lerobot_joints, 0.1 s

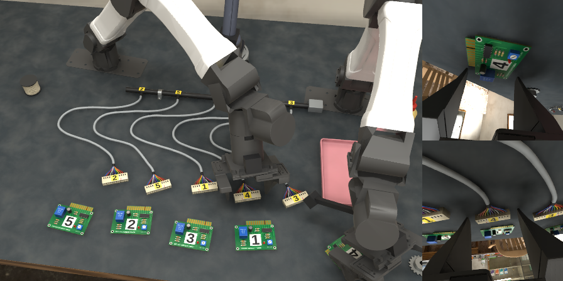R joints 57 41 74 38 105 30, 361 118 14, 45 21 -87, -40 91 1, 75. L joints -2 20 108 30 111 40, 461 348 14, 34 36 -87, -73 69 0, 75. Camera 842 171 789, -60 -15 -79, -24 97 -1
{"right_j1.pos": 57.0, "right_j2.pos": 41.5, "right_j3.pos": 74.4, "right_j4.pos": 38.0, "right_j5.pos": 105.5, "right_j6.pos": 29.6, "right_grip.pos": 100, "left_j1.pos": -2.2, "left_j2.pos": 19.8, "left_j3.pos": 107.8, "left_j4.pos": 29.9, "left_j5.pos": 110.5, "left_j6.pos": 40.3, "left_grip.pos": 100}

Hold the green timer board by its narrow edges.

{"right_j1.pos": 57.0, "right_j2.pos": 41.5, "right_j3.pos": 74.4, "right_j4.pos": 38.0, "right_j5.pos": 105.5, "right_j6.pos": 29.6, "right_grip.pos": 100, "left_j1.pos": -2.1, "left_j2.pos": 19.7, "left_j3.pos": 108.0, "left_j4.pos": 29.7, "left_j5.pos": 110.7, "left_j6.pos": 40.3, "left_grip.pos": 100}
